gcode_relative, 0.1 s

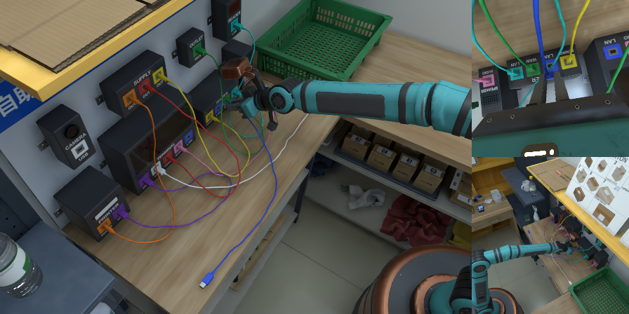R 921 -176 89, 80 -13 -59, 16 99 1, 16. Camera 551 615 906, 26 -57 -78, -91 -42 0

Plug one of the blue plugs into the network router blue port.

G91 G1 X3.1 Y3.4 Z-8.1 A0.0 B0.0 C0.0 S0.4
